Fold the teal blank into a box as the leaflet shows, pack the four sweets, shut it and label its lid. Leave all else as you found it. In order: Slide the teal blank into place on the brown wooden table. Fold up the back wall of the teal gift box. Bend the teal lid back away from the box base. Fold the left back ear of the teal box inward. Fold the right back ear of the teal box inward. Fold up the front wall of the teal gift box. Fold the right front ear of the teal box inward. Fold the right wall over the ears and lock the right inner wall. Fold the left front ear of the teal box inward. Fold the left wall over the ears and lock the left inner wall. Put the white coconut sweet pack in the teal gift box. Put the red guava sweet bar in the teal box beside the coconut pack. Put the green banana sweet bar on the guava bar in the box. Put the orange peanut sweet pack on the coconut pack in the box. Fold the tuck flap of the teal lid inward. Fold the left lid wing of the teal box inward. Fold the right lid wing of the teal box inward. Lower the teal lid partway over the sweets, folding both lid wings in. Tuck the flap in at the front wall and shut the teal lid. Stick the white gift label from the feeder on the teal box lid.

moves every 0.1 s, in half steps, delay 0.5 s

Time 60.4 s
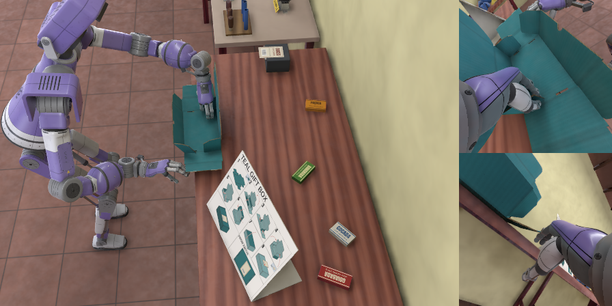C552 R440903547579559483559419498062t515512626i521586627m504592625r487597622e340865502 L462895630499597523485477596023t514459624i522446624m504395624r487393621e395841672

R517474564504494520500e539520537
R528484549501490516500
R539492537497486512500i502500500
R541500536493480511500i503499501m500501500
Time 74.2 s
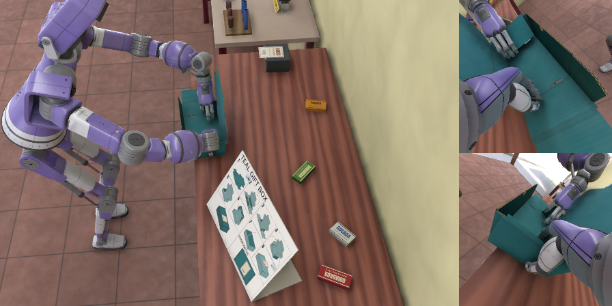C552 R471896570513599509487493599049t518522623i521585625m504588627r487589621e410823514 L462895629499597525485475596027t512456623i522445624m505383621r487393621e396841671

hold
R504500494510500501500
hold
hold
R501500494507502487500t498528492
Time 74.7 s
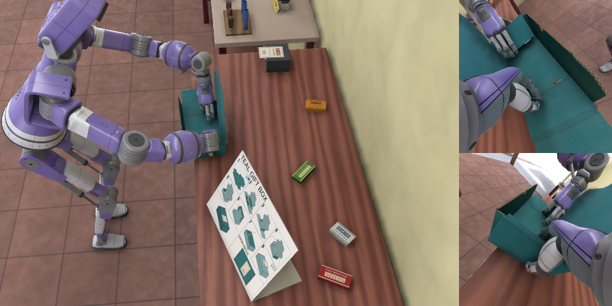C552 R471896570513599509487493599049t517523623i521585625m504588627r487589621e410823514 L462895630499597525485475596027t512456623i522445624m504383621r487393621e396841671

R499500494506502474500e476494452
R499500494505502468500
R498500496505502466500
R498500496505502466500
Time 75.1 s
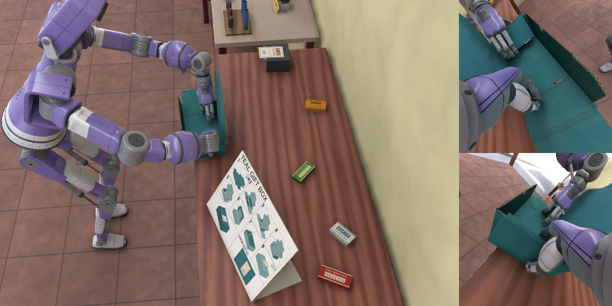C552 R471896570512599510487492599048t517523623i521584625m504587627r487589621e410824514 L462895629499597525485475596027t512456623i522445624m504383621r487393621e396841671

R498500496505500468500i500480498r501493500
R498498496506500480500
hold
R502496496506498497500
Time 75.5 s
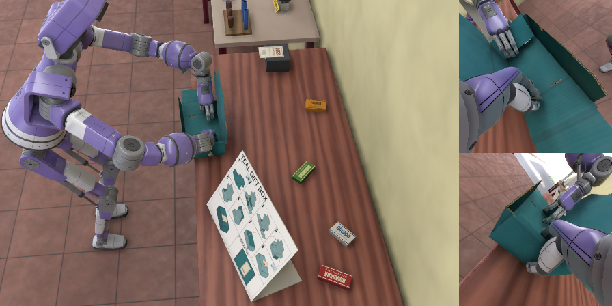C552 R471896570530595508488496599047t517523623i521582625m504587627r487587621e407822508 L462895629499597525485476596027t512456623i522445624m504383621r487393621e396841671

hold
hold
Ri500504500m500508500r500493500
Ri499505501m500515499r499489500
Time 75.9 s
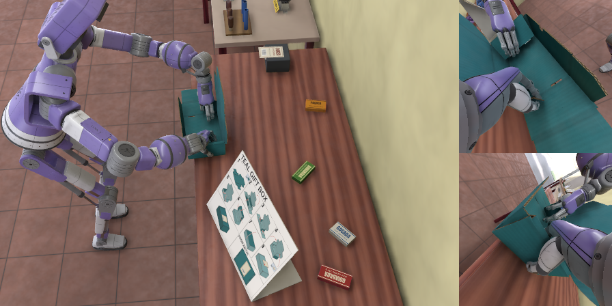C552 R470897570545589507488498599046t516523623i521581625m505588627r488585622e403822502 L462895629499597525485475596027t512456623i522445624m504383621r487393621e396841671

Ri499504501m500515499
Ri499498502m501515498r500484499
Rt498522492i499494502m500506500r501483499
Ri500494502m500499501
Ri501494502m500495501r502485499
